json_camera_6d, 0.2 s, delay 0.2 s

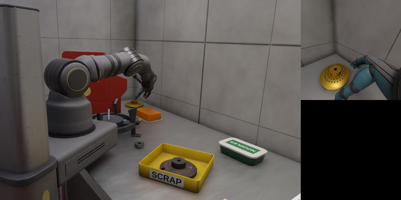R -57 -15 1392, -54 66 52, 56 -18 81, 80, tips 12 -7 104, 18 86 105, 4 86 105. Base. Camera 386, 3 -97 -24
{"arm": {"position": [-0.057, -0.015, 1.392], "rotation": [-0.627, -0.729, 0.274, 0.560, -0.177, 0.809], "gripper": 0.080, "thumb": [0.012, -0.007, 0.104], "index": [0.018, 0.086, 0.105], "middle": [0.004, 0.086, 0.105]}, "base": [0.000, 0.000, 0.000]}

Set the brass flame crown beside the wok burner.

{"arm": {"position": [-0.112, -0.016, 1.403], "rotation": [-0.524, -0.849, 0.067, 0.436, -0.200, 0.877], "gripper": 0.081, "thumb": [0.012, -0.010, 0.103], "index": [0.018, 0.088, 0.104], "middle": [0.004, 0.090, 0.105]}, "base": [0.000, 0.000, 0.000]}
